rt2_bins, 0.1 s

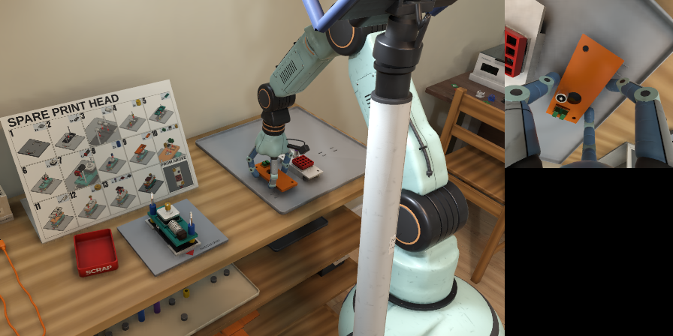R 447 -47 26, 0 0 -100, 1 100 0, 70, tips 0 -56 146, 31 19 146, -32 19 147. Base. Camera -354 725 826, 61 -54 -57, -63 -77 6

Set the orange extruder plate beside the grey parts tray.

0 128 128 130 128 128 128 54 128 127 128 132 130 128 125 130 128 128 128 128
